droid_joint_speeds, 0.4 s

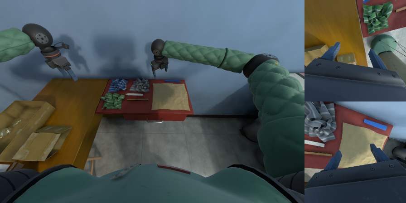R joints 82 32 -86 104 69 -94 44, 787 -60 958, 20 -13 -97, 44 -88 21, 88. L joints 104 80 -101 118 93 -91 10, 625 490 1051, 0 0 -100, -48 -88 0, 88. Torso joints 680. Base. Head 0 52. Camera 138 4 1432, 61 0 -79, 0 -100 0

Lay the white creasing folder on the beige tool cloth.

[0.05, 0.12, -0.16, 0.13, -0.24, 0.15, -0.43, 0.27, -0.13, -0.26, -0.01, 0.09, -0.07, 0.14, -0.16, 0.27, -0.001, 0.000, 0.000, 0.000, 0.00, 0.00]
